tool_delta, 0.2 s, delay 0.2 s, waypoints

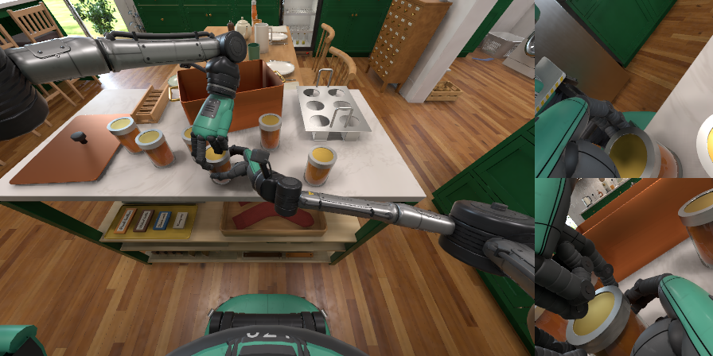R -127 362 325, -93 34 15, 17 1 99, 63, tips 17 7 125, 23 85 125, 6 86 125, -10 43 56, -22 42 51. L -131 317 323, 0 100 0, 39 0 92, 66, tips 26 -6 124, 23 -86 126, 4 -86 125, -10 -43 55, -22 -42 51. Base. Head 0 43. Camera 415, 0 79 61, 100 0 0

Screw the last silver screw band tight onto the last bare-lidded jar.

R500500500500499500519t499491499i500510500m500510500r500498506l501497505 L500500500500500500514t491506500i500493500m501493500r500502505l500502505 B500500500 E500499
